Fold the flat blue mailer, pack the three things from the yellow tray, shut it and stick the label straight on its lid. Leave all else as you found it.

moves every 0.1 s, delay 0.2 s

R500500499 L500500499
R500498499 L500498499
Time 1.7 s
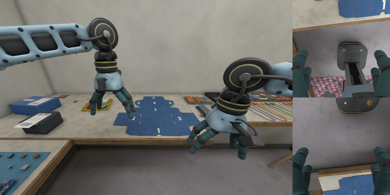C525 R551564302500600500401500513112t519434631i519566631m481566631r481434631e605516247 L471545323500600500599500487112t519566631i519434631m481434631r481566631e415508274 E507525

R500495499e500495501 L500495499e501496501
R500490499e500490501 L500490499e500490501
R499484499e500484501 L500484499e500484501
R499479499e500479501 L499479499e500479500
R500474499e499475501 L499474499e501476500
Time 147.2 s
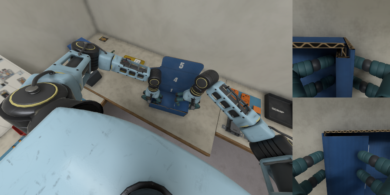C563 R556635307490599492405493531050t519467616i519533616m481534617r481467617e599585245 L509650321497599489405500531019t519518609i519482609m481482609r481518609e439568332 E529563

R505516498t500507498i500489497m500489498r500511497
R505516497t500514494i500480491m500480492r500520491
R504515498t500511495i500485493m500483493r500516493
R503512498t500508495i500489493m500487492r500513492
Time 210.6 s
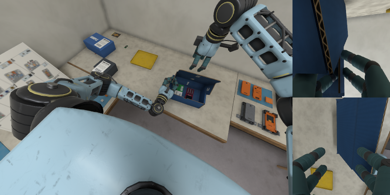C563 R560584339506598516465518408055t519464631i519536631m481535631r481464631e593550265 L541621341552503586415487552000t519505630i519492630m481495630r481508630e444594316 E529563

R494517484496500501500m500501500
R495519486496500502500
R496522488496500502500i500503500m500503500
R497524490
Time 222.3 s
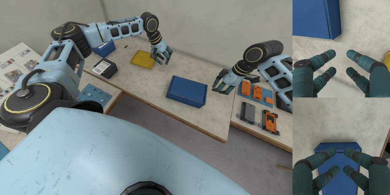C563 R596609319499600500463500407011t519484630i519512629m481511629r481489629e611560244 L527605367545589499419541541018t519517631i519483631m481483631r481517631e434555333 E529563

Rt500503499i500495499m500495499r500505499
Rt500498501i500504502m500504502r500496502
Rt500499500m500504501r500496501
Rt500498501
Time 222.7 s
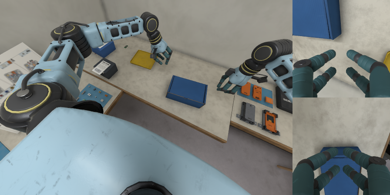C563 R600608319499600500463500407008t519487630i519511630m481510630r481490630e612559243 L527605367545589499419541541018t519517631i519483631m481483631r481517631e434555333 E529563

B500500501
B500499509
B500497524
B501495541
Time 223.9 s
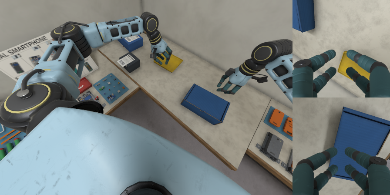C563 R601608319499600500463500407012t519486631i519514631m481514631r481486631e612559243 L527605367545589499419541541018t519517631i519483631m481483631r481517631e434555333 E529563

hold
hold
hold
hold
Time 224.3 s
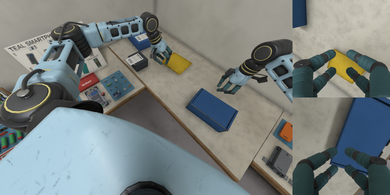C563 R601608318500600500463500407012t519486631i519514631m481514631r481486631e612559242 L527605367545589499419542541018t519517631i519483631m481483631r481517631e434555332 E529563

hold
E493496
E471481
E441461
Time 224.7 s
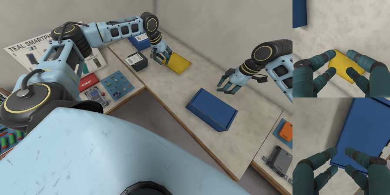C563 R601608319499600500463500407012t519486631i519514631m481514631r481486631e612559243 L527605367545589499419541541018t519517631i519483631m481483631r481517631e434555333 E529563

E416444
E410440
E427451
hold
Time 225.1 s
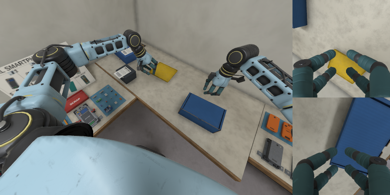C556 R583610334499600500481500402012t519486631i519514631m481514631r481486631e608562262 L501607368544589507412541525018t519517631i519483631m481483631r481517631e417557316 E518556

hold
hold
hold
hold
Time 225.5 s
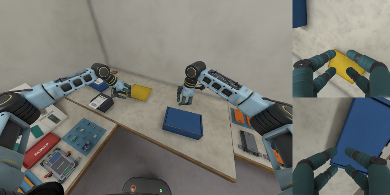C546 R555614349500600500506500400012t519486631i519514631m481514631r481486631e598565285 L468610362541589518409541502018t519517631i519483631m481483631r481517631e399560291 E503546

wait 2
R506500495500502500500 L498501502504503503500
R514500491500504500500 L495503505509507506500t500501500m500499500
R526501484500507500500 L491506510515513511500
R536501477500509500500 L488508514520517515500i500499500r500501500
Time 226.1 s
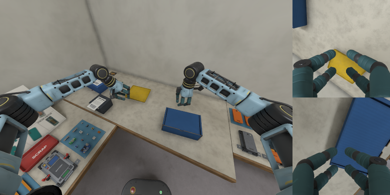C546 R555614349500600500506500400012t519486631i519514631m481514631r481486631e598565286 L467611362540590519409541503018t519517631i519483631m481483631r481517631e398560290 E503546

R545502472500512500500 L486509517523520517500t500501500
R551503469500514500500 L485510517524520518500m500499500r500501500
R553503468500515500500 L484510517524521519500i500499500r500501500
R553503468499514499500 L483510516525521519500t500501500i500499500m500499500r500501500
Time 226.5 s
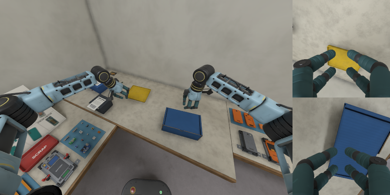C546 R565614343500600500496500400012t519486631i519514631m481514631r481486631e607565278 L463613367531590531406524526020t519518631i519482631m481482631r481518631e398560290 E503546

R550502469499514499500 L481511514525521519500r500501500
R546502472499513499500 L477511511525521518500t500501500i500499500m500499500r500501500
R536502477500510500500 L471511504525521518500
R526501483500507500500 L465510497525521518500
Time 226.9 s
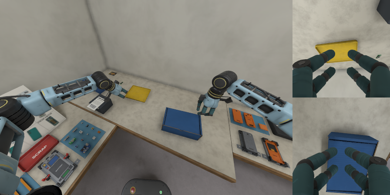C546 R583615332500600500479500402012t519486631i519514631m481514631r481486631e618564263 L457617374522584550415492551022t519519631i519481631m481481631r481519631e395561288 E503546

R514500490 L456508486524520518500
R506499495 L448507476523519517500
L441505465521518515500
L437504457519517514500
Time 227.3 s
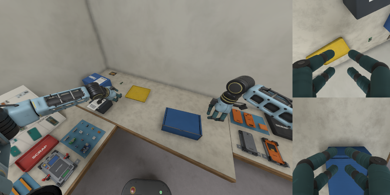C546 R594616326500600501469500405012t519486631i519514631m481514631r481486631e622562254 L445620374520571567435458563023t519520631i519481632m481480631r481519631e387562279 E503546

L438503455518515513500
L440502456517514512500
L452502464513511510500
L466503473509508507500
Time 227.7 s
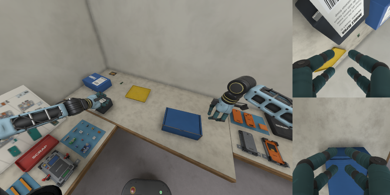C546 R594616326500600500469500405012t519486631i519514631m481514631r481486631e623562254 L425621362523557579457434561023t519520631i519480632m481480631r481520631e376560258 E503546

L477502482506506505500
L482501486505505504500
L482500487505505504500
L483500487505504504500
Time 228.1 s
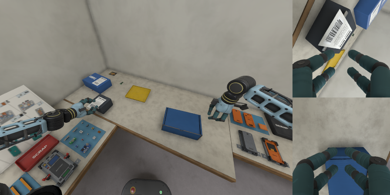C546 R594616326500600500469500405012t519486631i519514631m481514631r481486631e623562255 L412622353527549583469423556023t519520631i519480632m481480631r481520631e373555246 E503546

L482501487505504504500
L479502485506505504500e500501485
Re500498501 L472505481510509507500e501499485
L469510478514514511500
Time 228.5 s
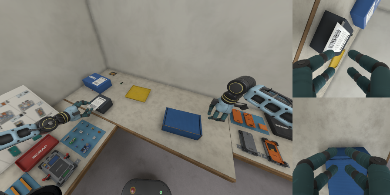C546 R594616326500600500469500405012t519486631i519514631m481514631r481486631e623562255 L405622348528546584477418552023t519520631i519480632m481480631r481520631e372555240 E503546

L479518486518518514500
L491524497520520516500
L500523507519517514500
L503518509515512511500
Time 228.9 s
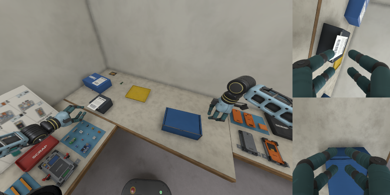C546 R594616326500600500469500405012t519486631i519514631m481514631r481486631e623561255 L396625343535537586493409542023t519520631i519480632m481480631r481520631e372555237 E503546

L503510505509507506500
L503503501504503503500
L501500499
L501499499
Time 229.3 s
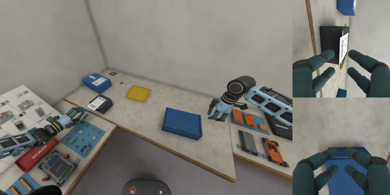C546 R594616326500600500469500405012t519486631i519514631m481514631r481486631e623561254 L396632345546526585511403523023t519520631i519480632m481480631r481520631e374559248 E503546

hold
hold
hold
L503502505
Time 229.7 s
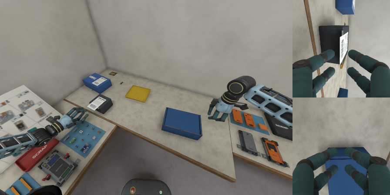C546 R594616326500600500469500405012t519486631i519514631m481514631r481486631e623561255 L396632345546525585512403522023t519520631i519480632m481480631r481520631e374559249 E503546

L506505511t500499500i500501500m500501500r500499500
L509508518
L510509521t500498499i500502499m500502499
L511506520t500495499i500507498m500507498r500493498
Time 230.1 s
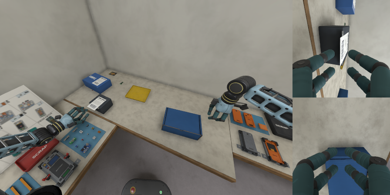C546 R594616326500600500469500405012t519486631i519514631m481514631r481486631e623561255 L397633347546525585512403522023t519519631i519481632m481480631r481519631e374560251 E503546

L510503517t500497500i500504500m500504500r500496500
L509501514t500496499i500507498m500507498r500493498
L508500512t500501500i500499500m500499500r500501500
L505500508t500500501i500499501m500499501r500501501
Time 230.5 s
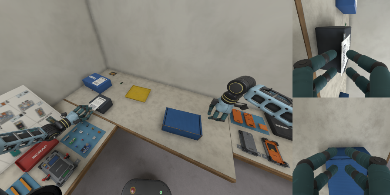C546 R594616326500600500469500405012t519486631i519514631m481514631r481486631e623561254 L401635353546525585512403522014t519516631i519485630m481485630r481515630e376562258 E503546

Lt500501501i500498501r500502501
Lm500499501
Lt500494500i500505500m500505500r500495500
hold
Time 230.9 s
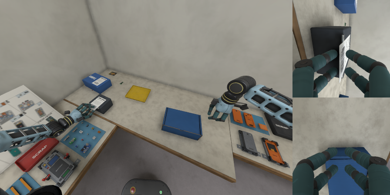C546 R594616326500600500469500405012t519486631i519514631m481514631r481486631e623561254 L403636357546526585512403523014t519515631i519485631m481485631r481515631e377563260 E503546

Lt500494500m500505500
Lt500494500i500505500m500505500r500495500
Lt500494500i500505500m500505500r500495500
Lt500498500i500505500m500505500r500495500
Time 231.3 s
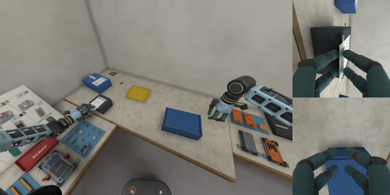C546 R594616326500600500469500405012t519486631i519514631m481514631r481486631e623561254 L403636357546526585512403523004t519510631i519489631m481489631r481511631e377563260 E503546

Lt500498499i500501500m500501500r500499500
Lt500492495i500510495m500510495r500491495
Lt500486493i500518490m500518490r500483490
Lt500483491i500522486m500523486r500478487
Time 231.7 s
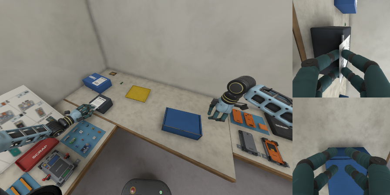C546 R594616326500600500469500405012t519486631i519514631m481514631r481486631e623561255 L403636357546526585512403522000t519507632i519492632m481492632r481508631e377563260 E503546

Li500521487m500521487
hold
Lt500485492r500480489
hold
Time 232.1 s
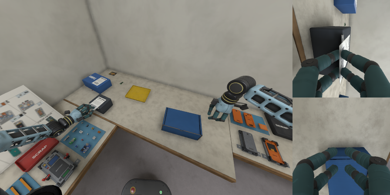C546 R594616326500600500469500405012t519486631i519514631m481514631r481486631e623561254 L403635357546525585512403522000t519505631i519494630m481494630r481506630e377563260 E503546

hold
L499497496
L497495493
L495491489
L492486484
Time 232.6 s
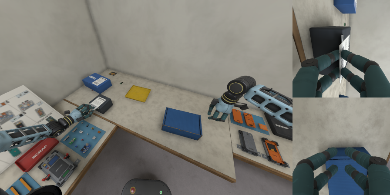C546 R594616326500600500469500405012t519486631i519514631m481514631r481486631e623561254 L403635357546525585512403522000t519505631i519494630m481494630r481506630e377563260 E503546

L491480481500500500500
L491475481
L493468478
L500462474
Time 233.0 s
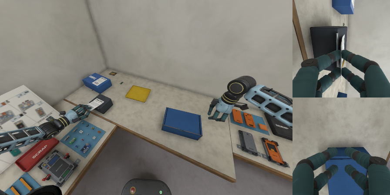C546 R594616326500600500469500405012t519486631i519514631m481514631r481486631e623561255 L400631352546526585512403523000t519505631i519495630m481495630r481506630e375560255 E503546

L523468472
L549480474
L569491481501500500500
L578496489501499500500
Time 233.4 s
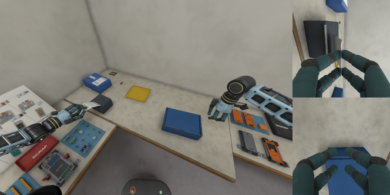C546 R594616326500600500469500405012t519486631i519514631m481514631r481486631e623561254 L401621345545526585512404523000t519505631i519495630m481495630r481506630e372556240 E503546

L581499498501498499500
L581501505500497499500
L580501509500496500500
L579502510500495501500
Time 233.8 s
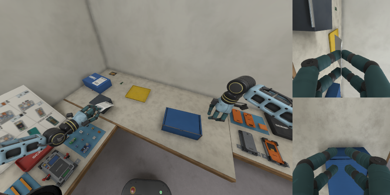C546 R594616326500600500469500405012t519486631i519514631m481514631r481486631e623561255 L429618341544524586511403522000t519505631i519495630m481495630r481506630e372556241 E503546

L579502510500495501500
L579502510500494501500
L578501511500494500500
L578500510500495500500e556521567
